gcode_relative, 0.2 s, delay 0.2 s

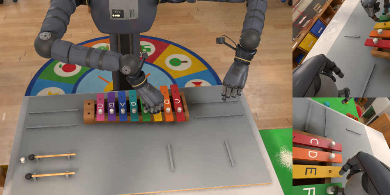R 532 87 91, -6 -9 -99, 48 87 -11, 14, tips 15 26 124, 15 68 125, 6 43 74, -10 40 66, -21 39 59. L 521 375 140, 0 0 -100, -84 55 0, 14, tips 15 -27 124, 15 -68 126, 6 -43 74, -10 -40 66, -22 -39 59. Camera 1476 -10 1104, -70 6 -71, 7 100 1

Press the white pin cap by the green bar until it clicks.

T1 G91 G1 X-0.2 Y0.4 Z-7.4 A0.0 B0.0 C0.0 S14.1
